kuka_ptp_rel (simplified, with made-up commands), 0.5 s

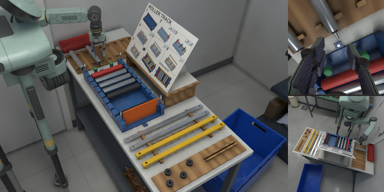R joints -99 107 77 123 69 91 92, 543 215 104, 0 0 -100, 89 -46 0, 40. Torso joints 618. Base. Camera 37 -1104 1076, 38 62 -68, 86 -52 1

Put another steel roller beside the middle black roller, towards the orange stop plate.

PTP_REL {A1 -2.71, A2 0.05, A3 4.02, A4 -9.26, A5 2.10, A6 0.01, A7 -6.62}
